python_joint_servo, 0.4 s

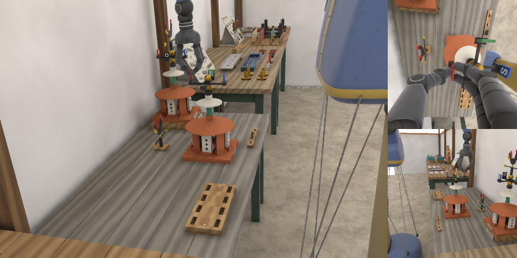R joints 113 54 -121 115 -74 9 -27, 666 -361 389, -4 1 -100, -100 8 4, 1, tips 0 -12 176, 15 12 178, -15 12 178. Torso joints 842. Base. Camera 327 1248 784, 19 -91 -38, -98 -18 -6
arm.servo_j([1.971, 0.941, -2.117, 2.007, -1.296, 0.154, -0.474])
arm.gripper.move(0.001)
arm.move_thumb(0.000, -0.012, 0.176)
arm.move_index(0.015, 0.012, 0.178)
arm.move_middle(-0.015, 0.012, 0.178)
torso.move(0.842)
base.move(0.000, 0.000, 0.000)

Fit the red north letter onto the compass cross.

arm.servo_j([1.957, 0.934, -2.117, 1.982, -1.293, 0.170, -0.473])
arm.gripper.move(0.000)
arm.move_thumb(0.000, -0.003, 0.172)
arm.move_index(0.015, 0.004, 0.175)
arm.move_middle(-0.015, 0.006, 0.175)
